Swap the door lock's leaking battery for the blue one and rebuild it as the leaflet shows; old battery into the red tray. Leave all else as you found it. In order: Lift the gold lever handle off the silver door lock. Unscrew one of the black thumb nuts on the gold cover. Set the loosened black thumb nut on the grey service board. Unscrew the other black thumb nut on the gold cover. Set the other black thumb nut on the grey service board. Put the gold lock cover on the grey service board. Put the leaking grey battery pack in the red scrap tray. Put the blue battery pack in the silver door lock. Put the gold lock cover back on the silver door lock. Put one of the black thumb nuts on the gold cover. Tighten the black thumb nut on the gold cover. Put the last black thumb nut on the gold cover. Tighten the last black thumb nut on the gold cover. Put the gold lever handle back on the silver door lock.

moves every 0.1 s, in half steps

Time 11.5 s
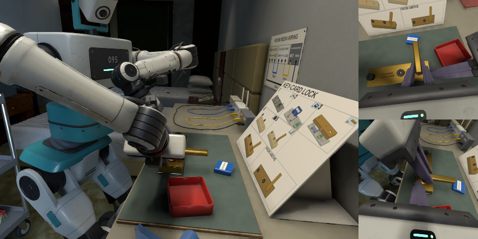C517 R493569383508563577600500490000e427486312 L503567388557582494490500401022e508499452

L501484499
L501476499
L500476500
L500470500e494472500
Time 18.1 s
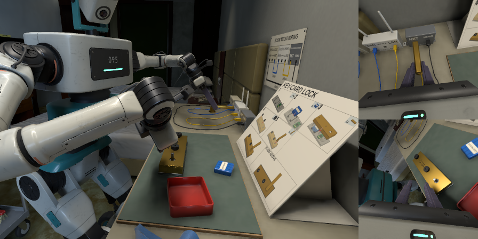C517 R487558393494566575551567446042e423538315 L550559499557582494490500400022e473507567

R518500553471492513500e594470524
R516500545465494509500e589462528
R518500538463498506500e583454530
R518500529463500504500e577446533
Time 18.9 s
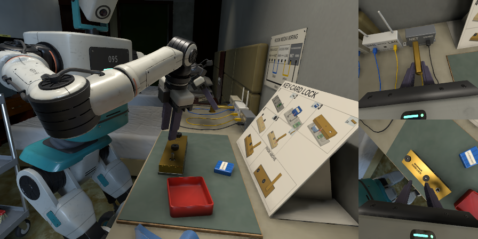C517 R495558406489595529547531417042e457518329 L550559499557582494490500400022e473507567

R518496500469506493500e536450532
R517494498472506493500e529454530
R516492497476506492500e523456525 Le500502500
R513494496479506492500e518462524
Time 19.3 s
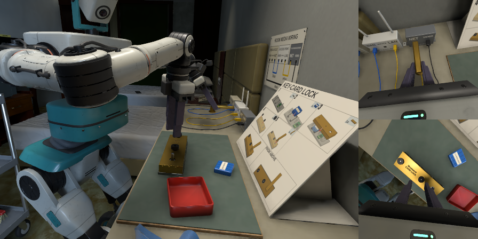C517 R499557405496600509544510411042e463507336 L550559499556582494490500400022e473507567

R510494496483504493500
R507492496486504494500
R506496497492502494500
R503498497497500497500
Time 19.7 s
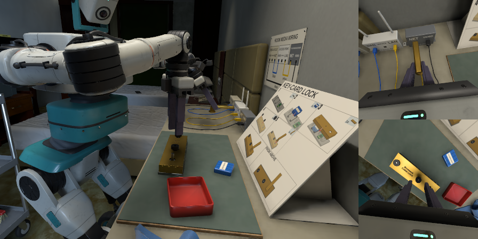C517 R500556405500600500543500410042e466503339 L550559499557582494490500401022e473508567

R501500499
hold
hold
R500518500
R500538500499500501500
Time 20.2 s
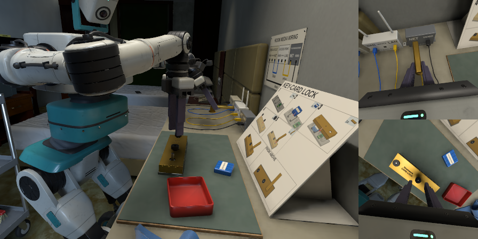C517 R500557405500600500543500409042e466503339 L550559499557582494490500401022e473508567

R500552500
R499556501
R499548499
R501534499
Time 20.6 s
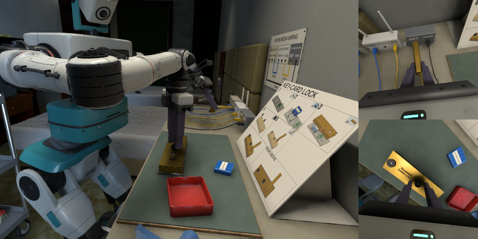C517 R500569405500600500542500409042e466509339 L550559499557582494490500401022e473508567

R500518500
hold
hold
R500500500500500500474
hold
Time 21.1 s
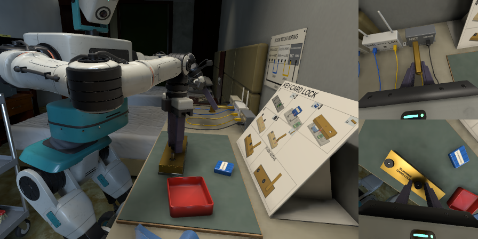C517 R500571405500600500542500409042e465510339 L550559499557582494490500401022e473508567

hold
hold
hold
hold
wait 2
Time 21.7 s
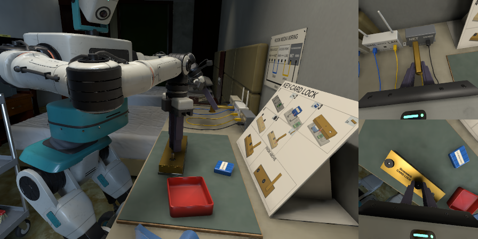C517 R500571405500600500542500409025e465510339 L550559499557582494490500401022e473508567

R500498500500456500500
R500498500500412500500
R500498500500398500500
R500498500500396500500
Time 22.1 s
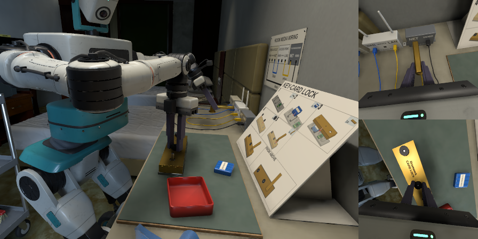C517 R500571405500600499587500452025e465510339 L550559499557582494490500401022e473508567

R500498500500396500500
R499498501501396501500
R499498501501396501500
R499498501500396500500
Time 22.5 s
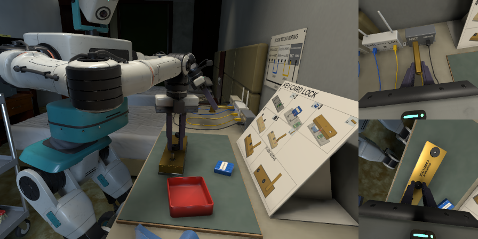C517 R500571405500600500596500529025e465510339 L550559499557582494490500401022e473508567

R499498501500396500500
R497498500501396501500
R497498500500398503500
R497498500500398500500
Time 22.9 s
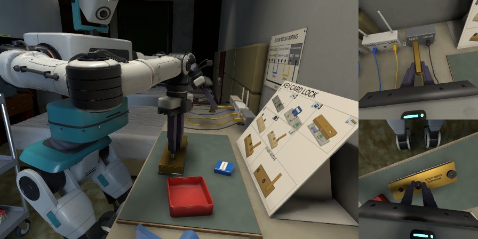C517 R500571405500600500547500588025e465510339 L550559499557582494490500401022e473508567

R497498500500396500500
R497498500499396501500
R497498500499396501500
R499498499499396501500
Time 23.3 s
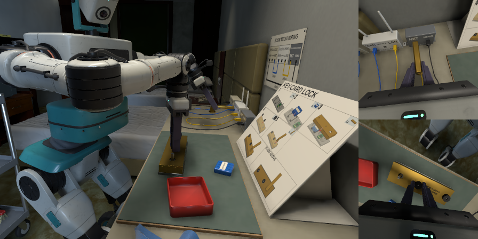C517 R500571405500600500469500595025e465510338 L550559499557582494490500401022e473508567

R499498499499396501500
R499498499499404501510
R499498499500440500508
hold
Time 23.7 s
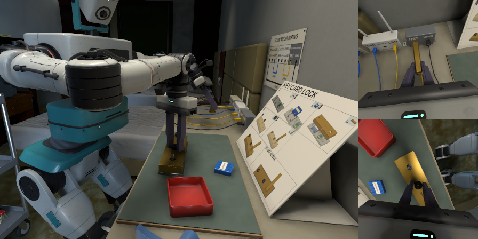C517 R500571405500600500423500564035e465510338 L550559499557582494490500401022e473508567

hold
R500500500499508501500
R500502500499546501500
R500502500500586500500
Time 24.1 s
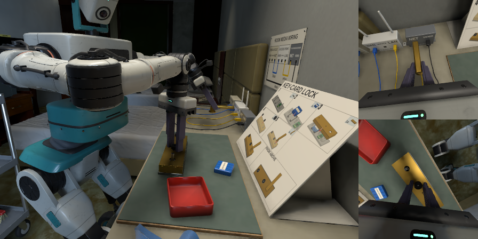C517 R500571405500600499441500581033e465509339 L550559499557582494490500401022e473508567

R500500500500604500500
R500500500500606500500
R500500500500606500500
R500500500500606500500e500496500
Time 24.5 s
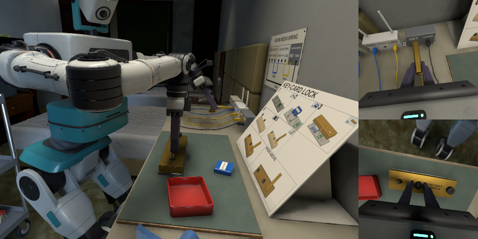C517 R500571405499600500518500598033e465510339 L550559499557582494490500401022e473508567

R500500500500608500500
R500500500499608499500
R500500500499606499500
R500500500500606500500
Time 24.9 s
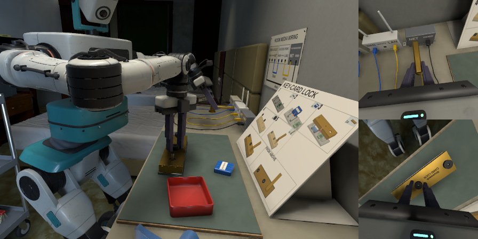C517 R500571405500600499584501554033e465509339 L550559499557582494490500401022e473507567

R500500500500606500500
R500500500500606500500
R500500500501606499500
R500500500500608500500
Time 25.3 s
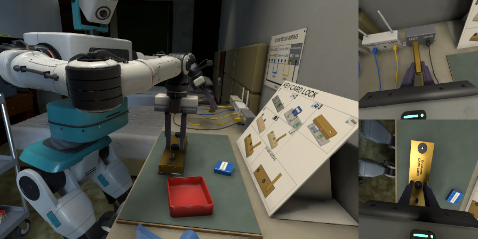C517 R500571405500600500597500475033e465510339 L550559499557582494490500401022e473507567

R500500500500608500500
R500500500499606499500
R500500500499606499500
R499498501500606500500
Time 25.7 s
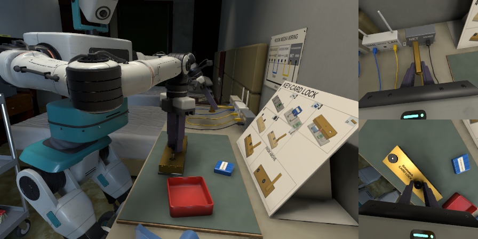C517 R500571405500600499548500412033e465510339 L550559499557582494490500401022e473507567

R499500501500606500500
R500500500500606500500
R500500500500606500500e501492501
R500500500500608500500
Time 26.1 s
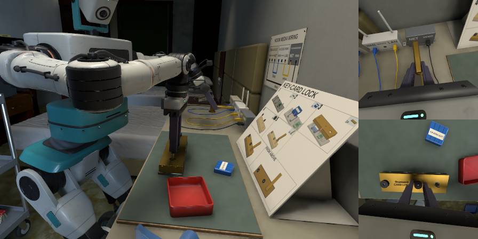C517 R500571405499600500469500405033e465510339 L550559499557582494490500401022e473508567

R500500500499608499500
R500500500499606499500
R500500500500606500500
R500500500500606500487
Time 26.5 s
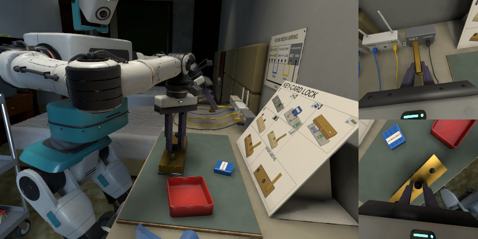C517 R500571405500600500409500458033e465510339 L550559499557582494490500401022e473508567

R500500500500606500500
R500500500500600500500
R500500500500562500500
hold
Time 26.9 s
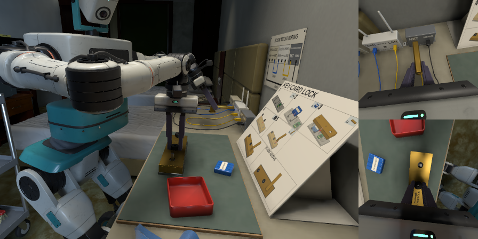C517 R500571405500600500401500515024e465511339 L550559499557582494490500401022e473508567

hold
R500500500500500500490
R500500500500500500490
R500500500500500500490
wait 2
R500500500500454500500
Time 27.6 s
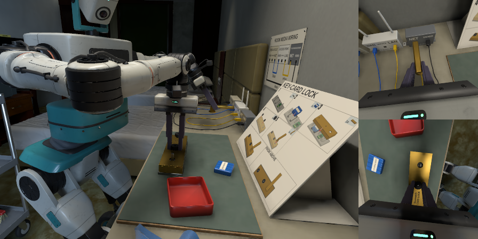C517 R500571405500600500401500515024e465511339 L550559499557582494490500401022e473508567

R500498500500408500500
R500498500500394500500
R500500500500394500500
R500500500500394500500
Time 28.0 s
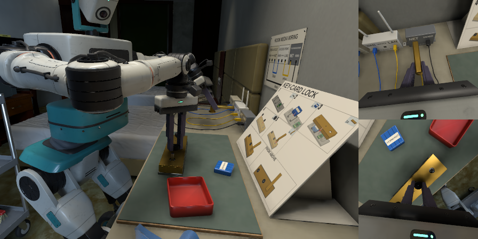C517 R500571405500600500418500443024e465510339 L550559499557582494490500401022e473508567

R500498500500394500500
R500498500500394500500
R499498499500392500500
R499498499499392501500
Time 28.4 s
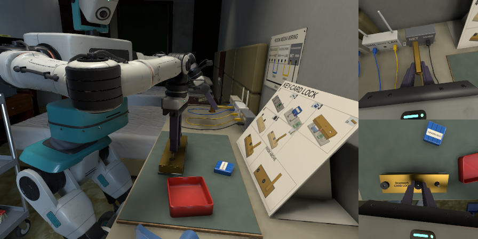C517 R500571405500600500485500401024e465510338 L550559499557582494490500401022e473508567

R499500499499394501500
R499500499500394500500
R499498499500392500500
R499498499499392501500
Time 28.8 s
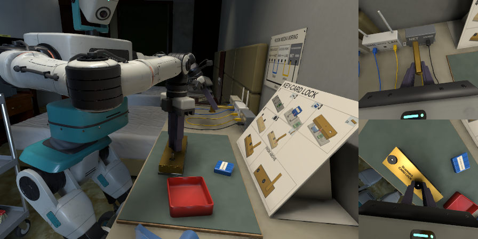C517 R500571405500600500562500422024e465510338 L550559499557582494490500401022e473508567

R499498499499394501500
R499498499500394500500
R499500499500392500500
R499500499499392501500
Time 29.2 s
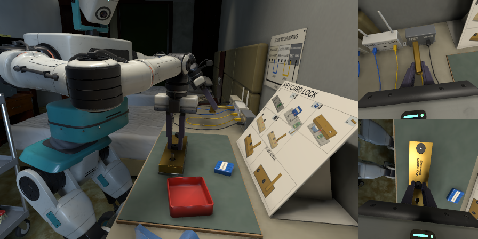C517 R500571405500600500600500492024e465510338 L550559499557582494490500401022e473508567

R499498499499394501500
R499498499500394500500
R499498499500394500500
R499498499499392501500
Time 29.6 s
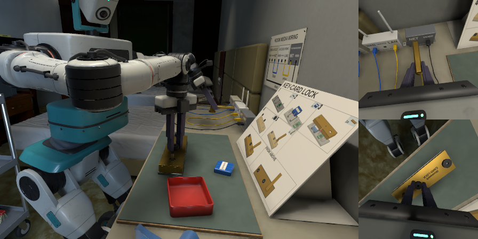C517 R500571405500600500574500567024e465510338 L550559499557582494490500401022e473508567

R500500500500392500500
R500500500500394500500
R500498500500394500500
R500500500500392500500
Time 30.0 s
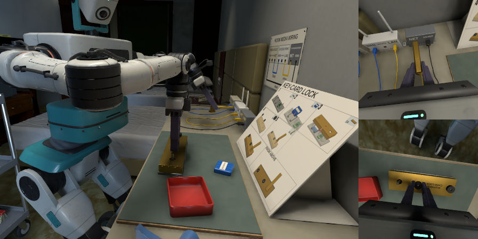C517 R500571405500600500501500600024e465510338 L550559499557582494490500401022e473508567

R500500500500392500500
R500500500500394500500
R500500500500402500510
R500500500500438500509
